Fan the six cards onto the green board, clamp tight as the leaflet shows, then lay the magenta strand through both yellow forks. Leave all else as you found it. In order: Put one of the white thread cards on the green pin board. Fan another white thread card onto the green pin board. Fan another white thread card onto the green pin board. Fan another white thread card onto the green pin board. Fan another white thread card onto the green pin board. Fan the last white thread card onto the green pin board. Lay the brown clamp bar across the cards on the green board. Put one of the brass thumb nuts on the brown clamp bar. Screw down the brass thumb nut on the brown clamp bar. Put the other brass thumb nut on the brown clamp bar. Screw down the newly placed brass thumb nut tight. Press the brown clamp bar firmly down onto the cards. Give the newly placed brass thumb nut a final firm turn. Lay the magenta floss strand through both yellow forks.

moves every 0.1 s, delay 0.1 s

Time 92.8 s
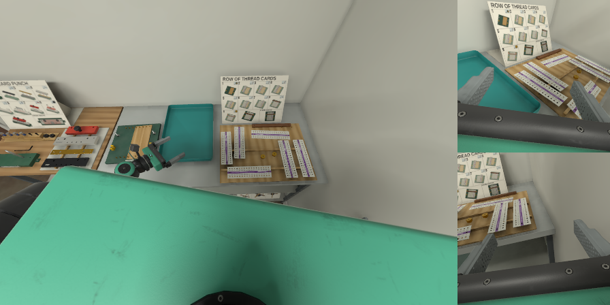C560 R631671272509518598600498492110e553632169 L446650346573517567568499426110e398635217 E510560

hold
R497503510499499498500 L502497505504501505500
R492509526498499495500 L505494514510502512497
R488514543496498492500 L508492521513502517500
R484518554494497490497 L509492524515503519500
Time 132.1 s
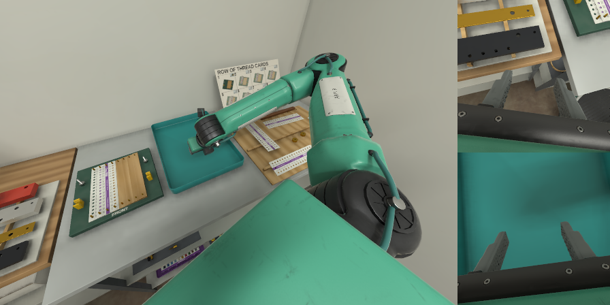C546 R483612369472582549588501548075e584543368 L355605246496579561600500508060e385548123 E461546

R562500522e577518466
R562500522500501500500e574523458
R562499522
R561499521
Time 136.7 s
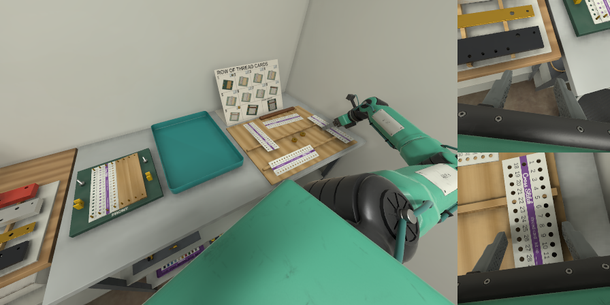C546 R646630426474583550589500546078e642579308 L355605246495579561600500508060e384549124 E461546

R500499498500500500480
hold
R500498499
hold
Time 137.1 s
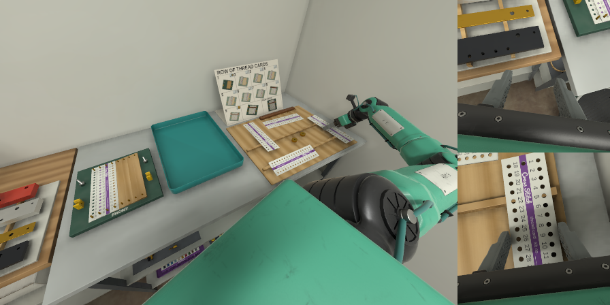C546 R646630426474583550589500546067e642579307 L355605246495579561600500508060e384549124 E461546

hold
hold
R499482499
R496467497
R480466491e505495490
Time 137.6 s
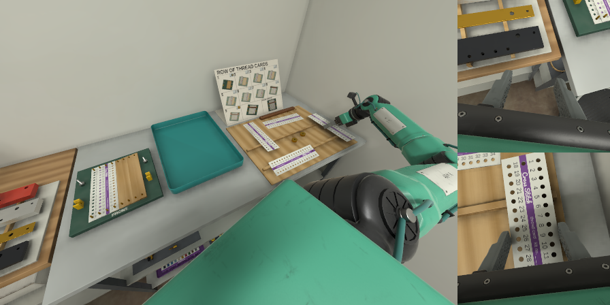C546 R645623425474583550589500546067e643577307 L355605246495579561600500508060e384549124 E461546

R462475485e505502483
R448487481e505503481
R441495479e505501481
R438499477500499501500e504501484
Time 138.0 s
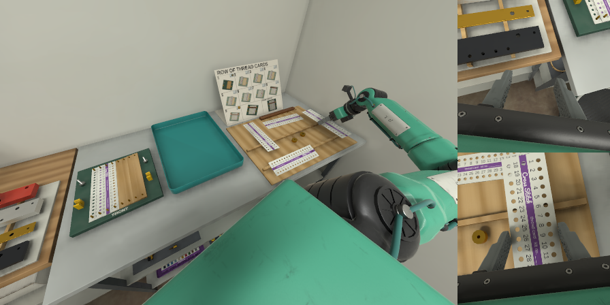C546 R625617419475583550589500545067e645578299 L355605246495579561600500508060e384549124 E461546

R437499476e503499489
R437499477e502498493
R437500477e501498498
R438500477e500497503
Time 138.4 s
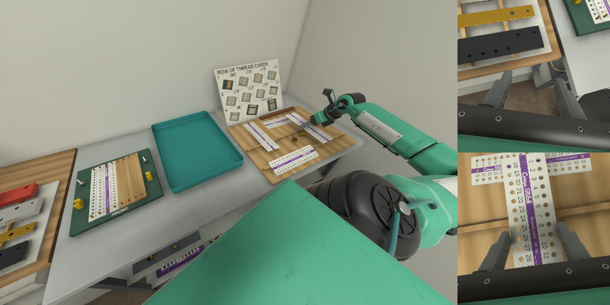C546 R599616410475583550589500546067e646577296 L355605246495579561600500508060e384549124 E461546

R438500477e498496510
R438500477e498496513
R438499477500499501500e496494519
R439499477e494492525
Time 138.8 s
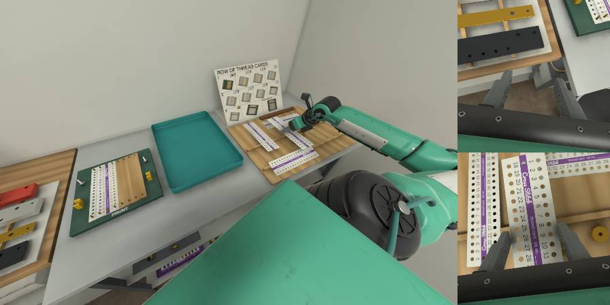C546 R572617400474583550589500546067e645575301 L355605246495579561600500508060e384549124 E461546

R440499477499499500500e492489532
R439499477e488488539
R439500477500499500500e485486543
R439499477500499501500e478481549
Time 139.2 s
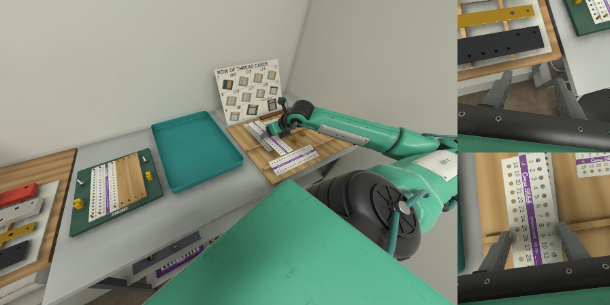C546 R546616391474583550588500547067e640570317 L355605246495579561600500508060e384549124 E461546

R440499477e471478554
R440499477
R440500477
R440500477499499500500
